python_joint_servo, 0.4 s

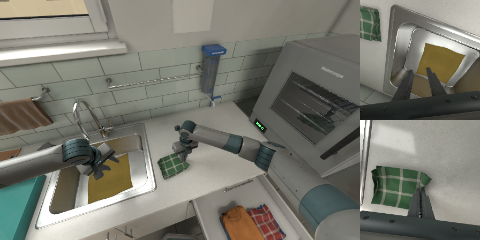R joints 54 15 -79 87 58 -85 42, 550 10 925, -3 7 -100, 47 -88 -8, 3. L joints 29 69 -56 136 43 -79 -67, 448 356 1030, 32 1 -95, -73 65 -24, 39. Torso joints 942. Base. Head 3 45. Camera 136 7 1669, 70 4 -71, 5 -100 0
right.servo_j([0.938, 0.255, -1.387, 1.525, 1.016, -1.485, 0.729])
right.gripper.move(0.003)
left.servo_j([0.515, 1.205, -0.969, 2.365, 0.748, -1.377, -1.169])
left.gripper.move(0.039)
torso.move(0.942)
base.move(0.000, 0.000, 0.000)
head.move(0.054, 0.784)

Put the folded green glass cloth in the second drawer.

right.servo_j([0.962, 0.255, -1.365, 1.572, 1.048, -1.533, 0.758])
right.gripper.move(0.001)
left.servo_j([0.514, 1.205, -0.969, 2.367, 0.748, -1.377, -1.168])
